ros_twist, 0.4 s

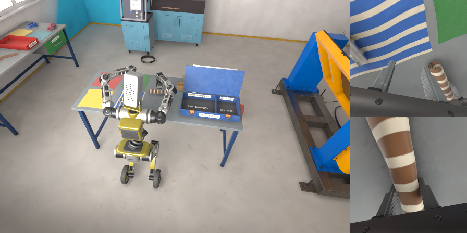R 576 -118 21, 0 0 -100, -99 -12 0, 37. L 503 98 123, 0 -17 -99, 81 -57 10, 50. Base. Camera -1032 -460 1386, 68 7 -73, 13 -99 2

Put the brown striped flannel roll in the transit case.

right_twist: {linear: {x: -0.005, y: 0.000, z: 0.075}, angular: {x: 0.00, y: 0.00, z: 0.00}}
right_gripper: {position: 0.031}
left_twist: {linear: {x: 0.000, y: 0.000, z: 0.000}, angular: {x: 0.00, y: 0.00, z: 0.00}}
left_gripper: {position: 0.050}
cmd_vel: {linear: {x: 0.000, y: 0.000}, angular: {z: 0.000}}
